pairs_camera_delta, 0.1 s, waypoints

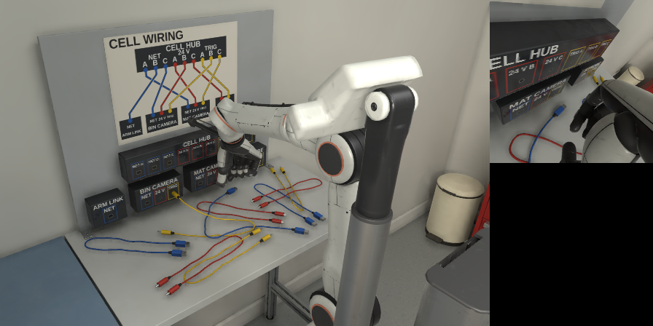R -54 65 1321, -20 89 41, 44 -29 85, 8, tips 24 46 154, 25 88 156, 9 61 105, -14 57 94, -31 56 84. Base. Camera 772, 1 -88 -47

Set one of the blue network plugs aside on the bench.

position x=-23 y=+1 z=+17 rotation rx=-1.9 ry=-19.3 rz=-8.3 grip=-1 thumb thumb_x=-1 thumb_y=+1 thumb_z=-1 index index_x=+0 index_y=+0 index_z=+0 middle middle_x=+0 middle_y=+0 middle_z=+0 ring ring_x=+0 ring_y=+0 ring_z=+0 little little_x=+1 little_y=+0 little_z=+0 | base forward=+0 left=+0 turn_left=+0.0
